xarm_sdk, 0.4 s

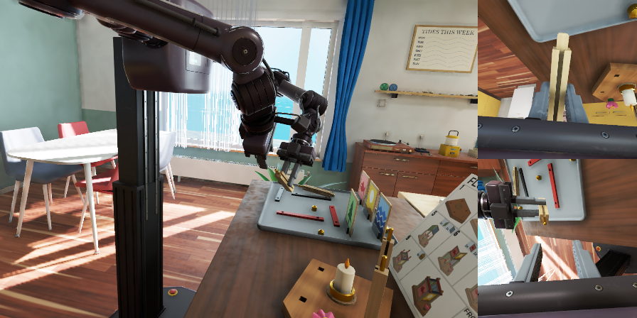R 429 -187 271, 0 71 -71, 0 -71 -71, 41. L 457 -19 161, -15 -57 -80, 97 -26 0, 19. Base. Camera 579 -810 422, -32 91 -25, 93 35 7
right.set_servo_cartesian([428.7, -186.8, 271.2, -135.2, 0.2, 0.0])
right.set_gripper_position(313)
left.set_servo_cartesian([456.6, -18.8, 160.8, 179.9, 36.5, 74.9])
left.set_gripper_position(149)
base.move(0.0, 0.0, 0.0)

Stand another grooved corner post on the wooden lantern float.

right.set_servo_cartesian([428.6, -187.0, 271.1, -135.2, 0.2, 0.0])
left.set_servo_cartesian([429.9, -97.2, 190.8, 179.9, 45.0, 90.0])
left.set_gripper_position(71)
base.move(0.1, 0.0, 0.0)
